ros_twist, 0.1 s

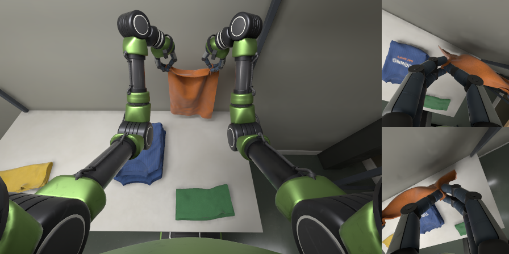R 703 -99 1264, 29 0 -96, -36 -92 -11, 0, tips 0 -13 144, 12 1 145, -12 0 145. L 704 105 1265, 29 0 -96, 32 -94 10, 0, tips 0 4 145, 12 -5 147, -12 -3 147. Base. Head 0 57. Camera 107 -1 1705, 54 0 -84, 0 -100 0

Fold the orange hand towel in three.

right_twist: {linear: {x: -0.004, y: 0.001, z: 0.002}, angular: {x: 0.00, y: 0.00, z: 0.00}}
right_gripper: {position: 0.000}
right_thumb: {thumb_x: 0.000, thumb_y: 0.000, thumb_z: 0.000}
right_index: {index_x: 0.000, index_y: 0.000, index_z: 0.000}
right_middle: {middle_x: 0.000, middle_y: 0.000, middle_z: 0.000}
left_twist: {linear: {x: -0.004, y: 0.001, z: 0.002}, angular: {x: 0.00, y: 0.00, z: 0.00}}
left_gripper: {position: 0.000}
left_thumb: {thumb_x: 0.000, thumb_y: 0.000, thumb_z: 0.000}
left_index: {index_x: 0.000, index_y: 0.000, index_z: 0.000}
left_middle: {middle_x: 0.000, middle_y: 0.000, middle_z: 0.000}
cmd_vel: {linear: {x: 0.000, y: 0.000}, angular: {z: 0.00}}
head: {pan: 0.00, tilt: 0.00}
